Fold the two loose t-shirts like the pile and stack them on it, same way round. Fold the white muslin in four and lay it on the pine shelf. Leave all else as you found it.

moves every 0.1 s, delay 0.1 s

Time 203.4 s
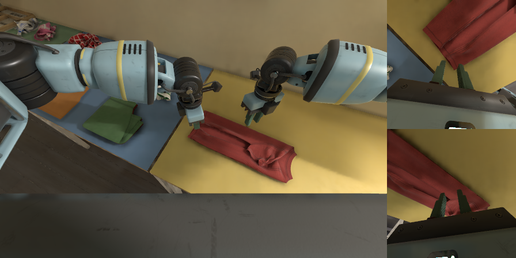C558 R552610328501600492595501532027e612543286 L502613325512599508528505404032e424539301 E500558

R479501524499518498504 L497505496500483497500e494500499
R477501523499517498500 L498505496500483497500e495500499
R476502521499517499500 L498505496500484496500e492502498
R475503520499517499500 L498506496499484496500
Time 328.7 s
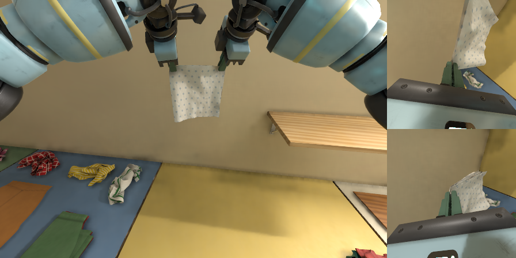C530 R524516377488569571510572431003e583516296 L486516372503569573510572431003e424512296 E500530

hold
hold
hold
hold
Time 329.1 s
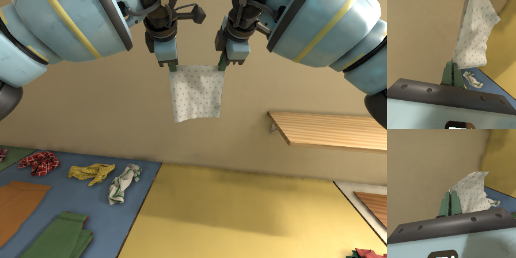C530 R524516377488569571510572431003e583516296 L486516372503569573510572431003e424512296 E500530

hold
hold
hold
hold
hold
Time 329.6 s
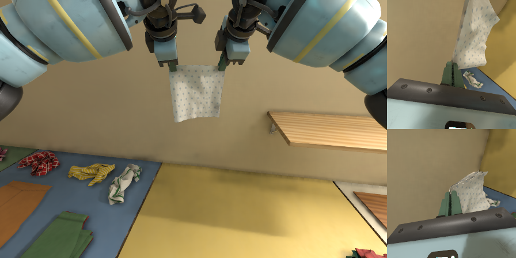C530 R524516377488569571510572431003e583516296 L486516372503569573510572431003e424512296 E500530

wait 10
B500498499
B499494498
B499490497
B499487495
B499484494
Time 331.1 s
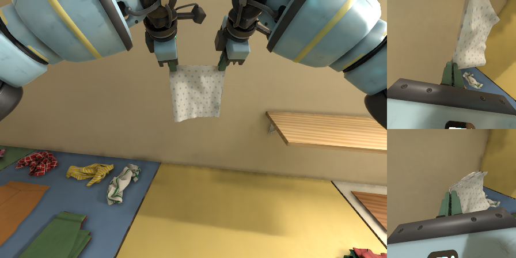C530 R524516377488569571511572431003e585516296 L486516372503569573510572431003e426512296 E500530

B498480493
B498477492
B498475491
B497472490
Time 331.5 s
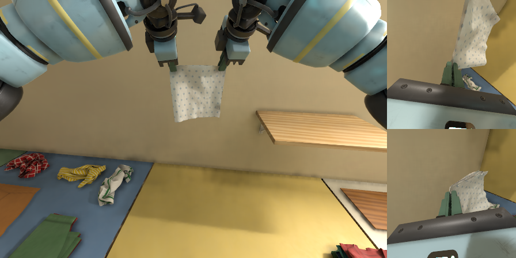C530 R524516377488569571511572431003e585516296 L486516372503569573510572431003e426512296 E500530

B497469489
B497467488
B497466488
B497464487
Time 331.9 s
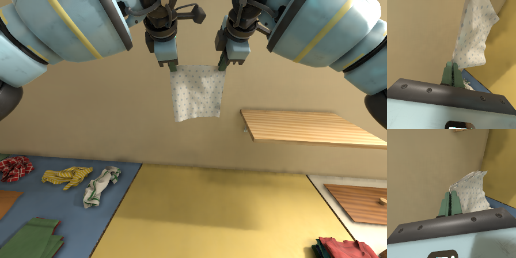C530 R524516377488569571511572431003e584516296 L486516372503569573510572431003e424512296 E500530

B496463487
B496462486
B496461486
B496461486
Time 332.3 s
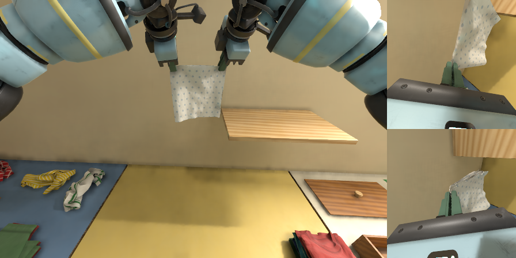C530 R524516377488569571511572431003e584516296 L486516372503569573510572431003e424512296 E500530

B496461486
B497462486
B497463487
B497464487
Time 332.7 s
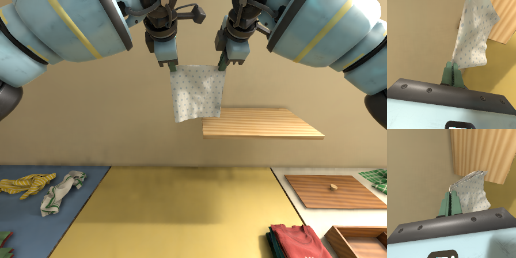C530 R524516377487569571510572431003e583516297 L486516372503569573510572431003e424512296 E500530

B496465487
B497466488
B497468489
B497471490
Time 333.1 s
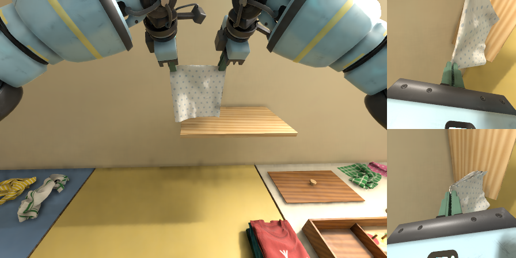C530 R524516377487569571510572431003e585516296 L486516371503569573510572431003e426512296 E500530

B497474491
B498477492
B499480493
B499483494
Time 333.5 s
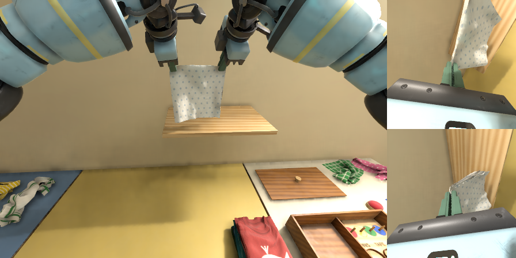C530 R524516377487569571510572431003e584516296 L486516371503569573510572431003e425512296 E500530

B499486495
B499489496
B499493497
hold
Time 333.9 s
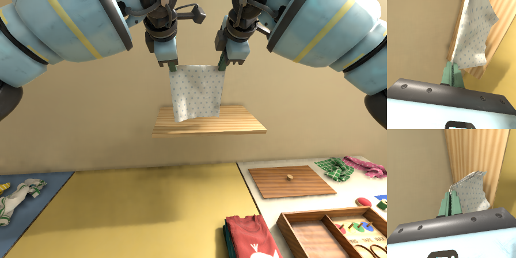C530 R524516377487569571510572431003e583516296 L485516371503569573510572431003e424512296 E500530

hold
hold
hold
hold
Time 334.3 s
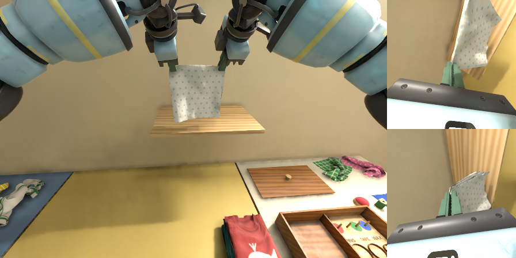C530 R524516377488569571511572431003e584516296 L486516372503569573510572431003e425512296 E500530

hold
hold
hold
hold
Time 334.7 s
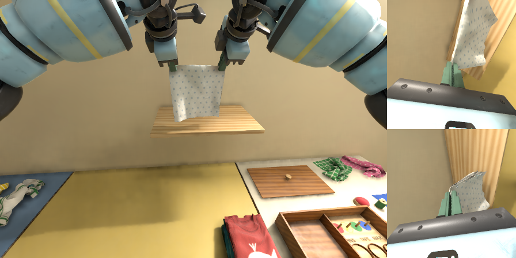C530 R524516377487569571511572431003e583516296 L485516371503569573510572431003e424512296 E500530

hold
hold
hold
hold
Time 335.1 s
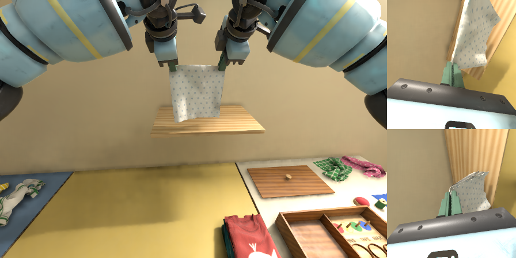C530 R524516377488569571510572431003e583516296 L486516371503569573510572431003e424512296 E500530

hold
hold
hold
hold
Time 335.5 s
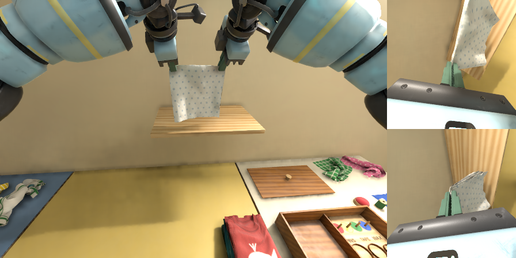C530 R524516377488569571511572431003e583516296 L486516371503569573510572431003e424512296 E500530

hold
R500500504502500500500 L500500505502500500500
R501501509503501500500 L500501510503501500500
R501502513504501501500 L501502514504501501500
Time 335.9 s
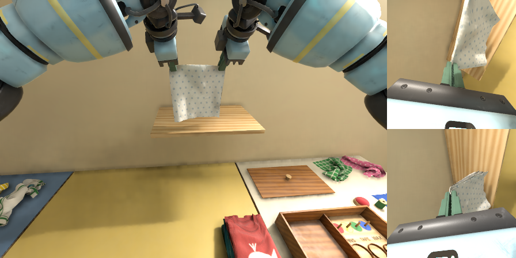C530 R524516378488568572511573433003e583517297 L486516373504567574510573433003e424512297 E500530

R501501516505501501500 L501501517505501501500
R502501517506502501500 L501501519506501501500
R502501519507502501500 L502502521507502501500
R502502521508502501500 L501502524508502501500
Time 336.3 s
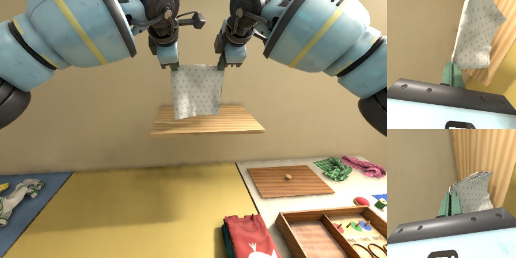C530 R524517384488564576508577437003e583518298 L486517379504563578508577437003e426514297 E500530

R502502523509502501500 L501502525508502501500
R501502524509502501500 L501502526508501500500
R501503525509502501500 L501502527509501501500
R502503526509501501500 L501503528509502501500
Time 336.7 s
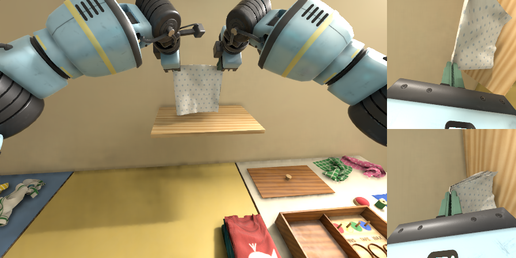C530 R525518395490552585505585448003e580522300 L487518391505552585506585448003e429518300 E500530

R501504527509501501500 L501504528509502501500
R501505527509501501500 L500505527509501501500
R500506526509501501500 L500505526509501501500
R499507524508501501500 L499506525508501500500
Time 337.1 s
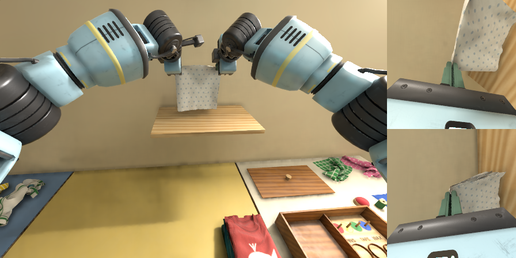C530 R525520407491541591503591459003e576527302 L487520403507541591503591459003e432522302 E500530

R499506523507501500500 L498506524507500500500
R498506521507500500500 L498506522506500501500
R499506519506500500500 L498506520506500501500
R499506517505500501500 L499507518506500500500
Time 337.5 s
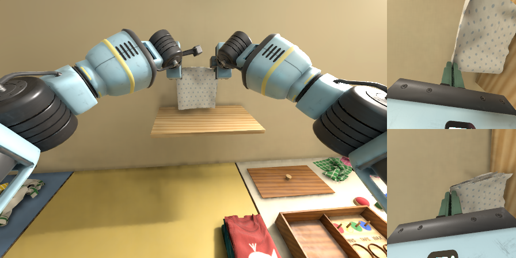C530 R525522417491531595503595469003e570530304 L487522414507531595502595468003e437527304 E500530

R499505515505500501500 L499505516505500500500
R499504513504501500500 L499504513504500500500
R499503510503501500500 L499503510503500500500
R500502506502500500500 L499502505502500500500
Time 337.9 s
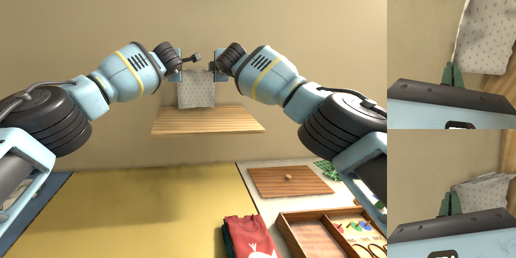C530 R524524423492525596502597475003e564533305 L486524420507525597502597475003e442530305 E500530

R500501502
L500500500
hold
hold
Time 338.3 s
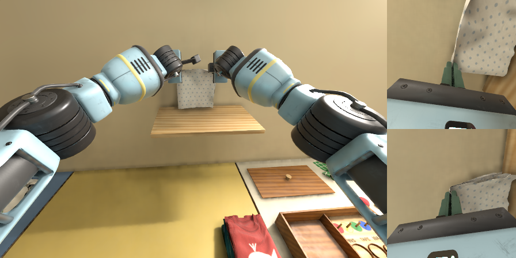C530 R524525424491524597502597476003e563533305 L486525421507524597502597476003e442530305 E500530

hold
hold
hold
hold
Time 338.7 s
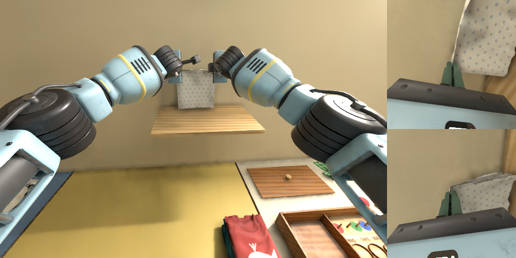C530 R524525424491524597502597476003e564533305 L486525421507524597502597476003e442530305 E500530

hold
hold
hold
hold
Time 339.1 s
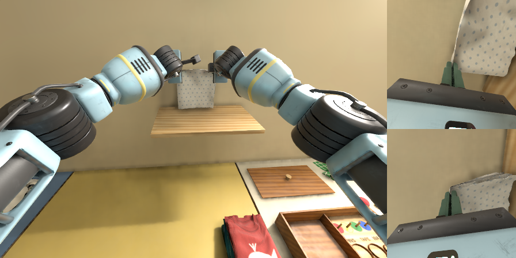C530 R524525424491524597502597476003e564533305 L486525421507524597502597476003e442530305 E500530

hold
hold
hold
hold
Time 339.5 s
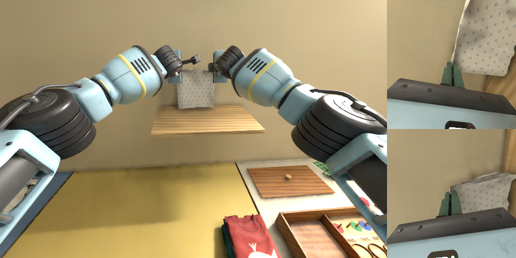C530 R524525424491524597502597476003e564533305 L486525421507524597502597476003e442530305 E500530

hold
hold
hold
R501504495 L500505495
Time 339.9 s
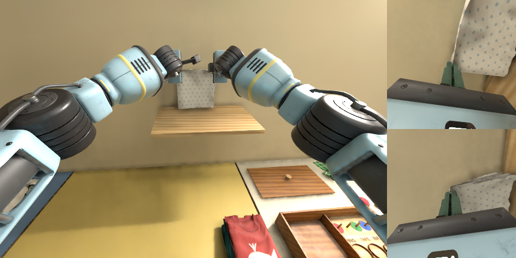C530 R524525424491524597502597476003e564533305 L486525421507524597502597476003e442530305 E500530

R501509490 L501509490
R502511487 L501511487
R501510485499500500500 L501510485499500500500
R501510482e524501497 L501510483
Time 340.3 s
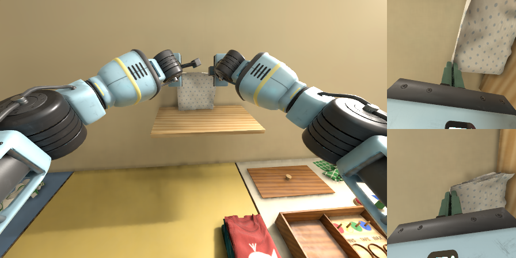C530 R525528420491524597502597476003e574535305 L486528417507524597502597476003e434531305 E500530

R501511481499500500500e523500497 L502510481498500500500
R501511481499500500500 L502511481
R502512481498500500500 L502512481499500500500
R502512482 L501513482499500500500
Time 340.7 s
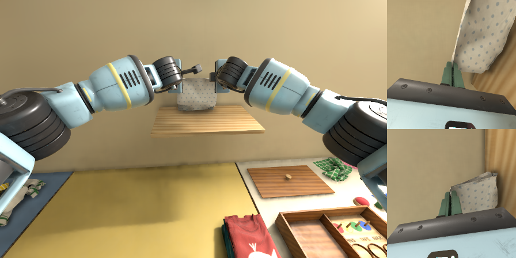C530 R525533411492526596502597474003e583536303 L487533409507526596502597474003e426532305 E500530

R501512483499500500500 L501512483498500500500
R501513484499500500500 L501513484
R501512485499500500500 L501512485499500500500
R501512487498500500500 L502512487499500500500
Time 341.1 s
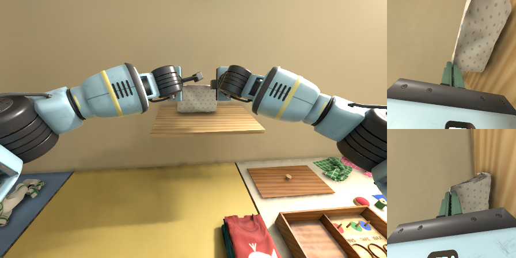C530 R526539404492527596502596473003e590539302 L487539401507527596502596472003e421533304 E500530

R501510489 L501510489498500500500
R500506494 L501507494
R500502498
hold
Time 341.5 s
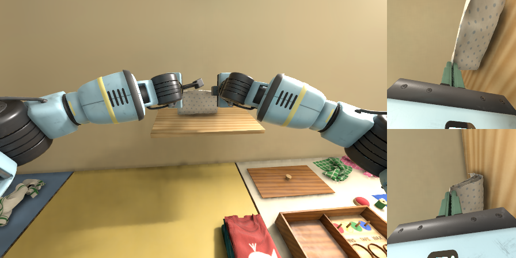C530 R526542400491529595502596471003e592540302 L488542397507529595502596471003e420534304 E500530

L500500500
hold
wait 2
R500504496 L500504496
R500509492 L500509492
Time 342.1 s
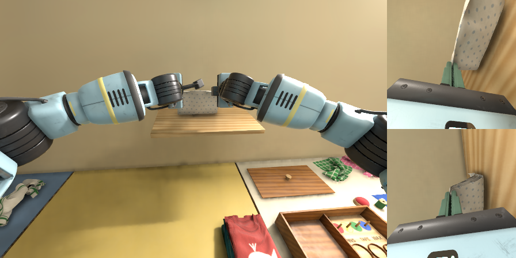C530 R526542400491529595502596471003e592540301 L488542397507529595502596471003e420534304 E500530

R501512490499500500500e508502498 L501512489
R501512489 L501512489499500500500
R501513488 L501513488
R501514487499500500500 L501513487
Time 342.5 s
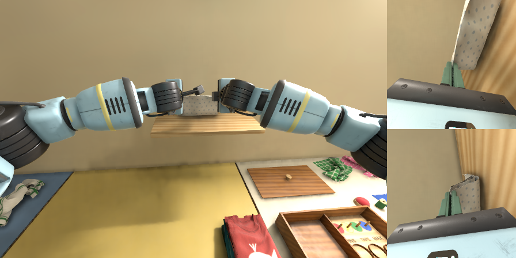C530 R527547395491530595502595470003e596542300 L488547392507530595502595470003e417536303 E500530

R501516487 L501515487499500500500e495503499
R501515487499500500500 L501516487e496503499
R501516487 L501516487499500500500e496504499
R500517487499500499500 L501517487499500500500
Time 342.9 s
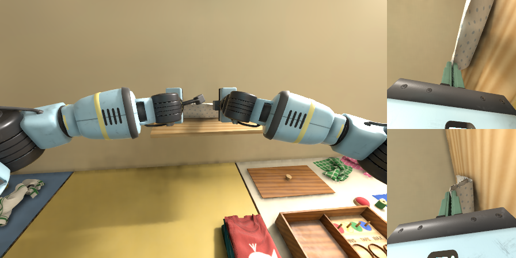C530 R527554390491531595502595469003e599545299 L489554387507531595502595469003e414538303 E500530

R501517488e506513498 L501516488
R501515489499500500500e505518499 L501516489499500500500
R501515489 L501515490498500500500
R501514490499500500500 L501514490
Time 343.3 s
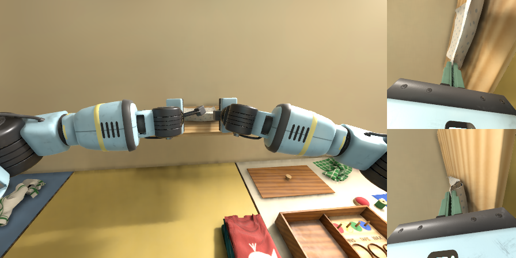C530 R527561384491533594503594467003e602551298 L489561382507532594502595468003e413541303 E500530

R501512491499500500500 L501512491499500500500
R500512492499500500500 L500512492
L500508496
R500503499
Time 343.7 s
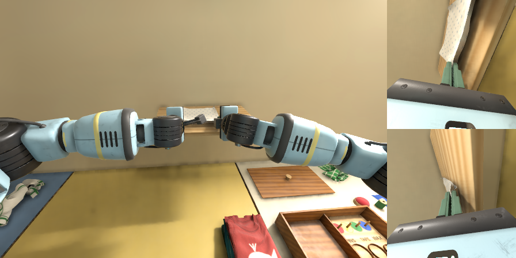C530 R528566381491534594503594466003e603554298 L489566378507533594502594466003e412543303 E500530

hold
hold
hold
R500499500500500500510 L500499500500500500510
R500498500500500500515 L500498500500500500516
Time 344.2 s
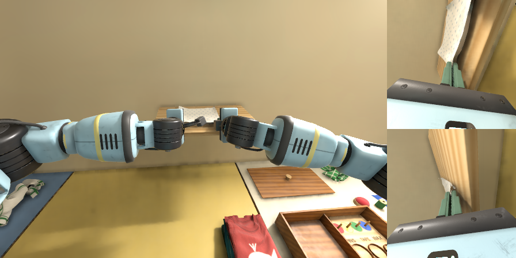C530 R528566381491534594503594466003e603554297 L489566378507534594502594466003e412543303 E500530

R500496500 L500497499
R500497499 L500496498
R500498495 L500497495
R501499491 L501499492
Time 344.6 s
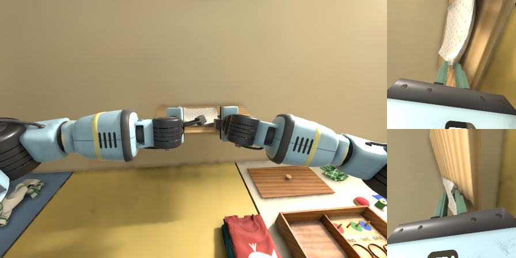C530 R528565380492534594503594466018e603553297 L489565377507534594502594466019e412542303 E500530

R501500487 L501500488
R501500484500500500503e505510497 L501500484
R502499481499500500500 L501499481499500500500
R502498478498500500504 L502498478498500500505
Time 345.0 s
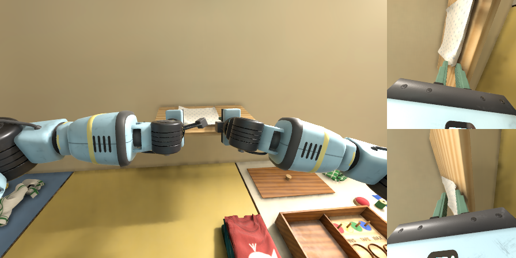C530 R528565373491535593503594465021e606556296 L490565370508534594502594466019e411542303 E500530

R502496475497500500500 L502497475496499499500
R503497474495500499508 L501497473495499499511
R508494478494501499500 L493494477494500500500
R513492483493502499508 L483492483493500501508e484487491
